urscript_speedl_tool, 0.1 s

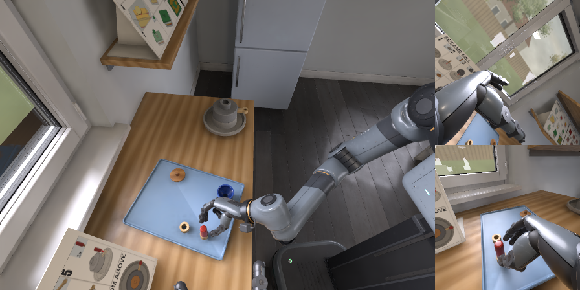R -18 700 222, -51 78 -37, -58 0 81, 33, tips 17 22 124, 26 71 125, 6 72 125, -13 40 67. L 10 380 40, -24 -4 97, 97 1 24, 96, tips 17 13 122, 29 -106 124, 6 -107 125, -18 -107 121. Camera 1653, 1 79 61, 100 -1 0

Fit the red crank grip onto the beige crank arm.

speedl(in_tool([0.000, -0.002, 0.072, 0.00, 0.00, 0.00]), a=5) # right
rq_move(166) # right
set_thumb([0.000, 0.000, 0.000]) # right
set_index([0.000, 0.000, 0.000]) # right
set_middle([0.000, 0.000, 0.000]) # right
set_ring([0.000, 0.000, 0.000]) # right
speedl(in_tool([0.000, 0.000, 0.000, 0.00, 0.00, 0.00]), a=5) # left
rq_move(0) # left
set_thumb([0.000, 0.000, 0.000]) # left
set_index([0.000, 0.000, 0.000]) # left
set_middle([0.000, 0.000, 0.000]) # left
set_ring([0.000, 0.000, 0.000]) # left
